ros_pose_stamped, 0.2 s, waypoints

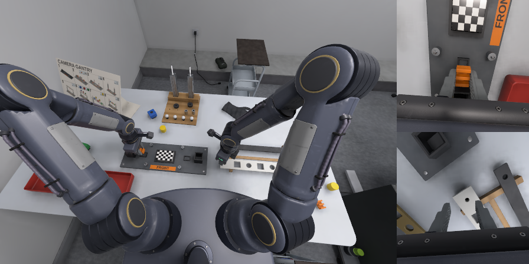R 329 -118 93, 1 0 -100, 83 -55 0, 44. L 382 290 66, -1 0 -100, -100 8 1, 23. Base. Head 0 58. Camera 42 1 786, 53 0 -85, 0 -100 0
right_pose: {position: {x: 0.3287, y: -0.1184, z: 0.0928}, orientation: {x: 0.881, y: 0.474, z: 0.002, w: 0.002}}
right_gripper: {position: 0.0440}
left_pose: {position: {x: 0.3823, y: 0.2900, z: 0.0664}, orientation: {x: 0.677, y: -0.736, z: -0.002, w: 0.005}}
left_gripper: {position: 0.0231}
base: {forward: 0.0000, left: 0.0000, turn_left: 0.000}
head: {pan: 0.002, tilt: 1.011}

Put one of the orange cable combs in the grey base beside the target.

right_pose: {position: {x: 0.3079, y: -0.2139, z: 0.0905}, orientation: {x: 0.912, y: 0.411, z: 0.001, w: 0.002}}
left_pose: {position: {x: 0.3833, y: 0.2888, z: 0.0515}, orientation: {x: 0.681, y: -0.732, z: -0.001, w: 0.003}}
left_gripper: {position: 0.0105}
base: {forward: 0.0004, left: -0.0005, turn_left: 0.000}
head: {pan: 0.002, tilt: 1.009}
